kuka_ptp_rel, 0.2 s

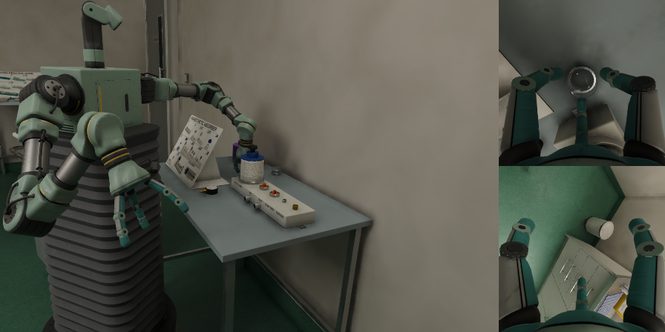R joints 29 34 0 124 102 -152 118, 504 -349 189, 53 0 -85, 70 -56 44, 142, tips 0 -82 147, 71 41 147, -71 41 147. L joints 85 75 -114 98 -129 83 54, 380 535 36, -7 19 -98, 65 75 10, 63, tips 0 39 147, 34 -20 146, -34 -20 146. Torso joints 404. Base. Camera 951 -920 547, -34 89 -29, 93 37 5

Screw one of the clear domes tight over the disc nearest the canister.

L: GRIP(61.6)
L: SET_thumb({thumb_x 0.0, thumb_y -2.6, thumb_z 0.0})
L: SET_index({index_x -1.1, index_y 0.5, index_z 0.1})
L: SET_middle({middle_x 2.1, middle_y 1.1, middle_z -0.4})
